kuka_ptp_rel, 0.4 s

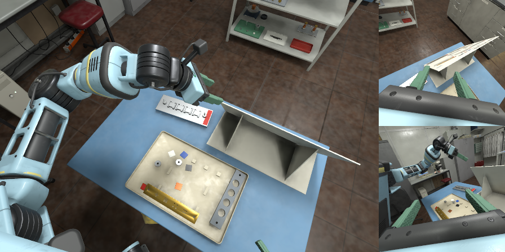R joints 66 42 -34 125 111 -46 142, 422 -40 289, 2 100 -7, 100 -2 -4, 110. L joints 111 64 -58 108 -109 71 28, 615 325 330, 71 -20 -68, -26 -97 1, 59. Torso joints 350. Base. Camera 364 67 783, 26 39 -88, 84 -54 1

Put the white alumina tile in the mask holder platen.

L: PTP_REL {A1 -9.20, A2 11.01, A3 -1.27, A4 15.94, A5 -5.82, A6 -4.07, A7 11.39}
L: GRIP(41.0)
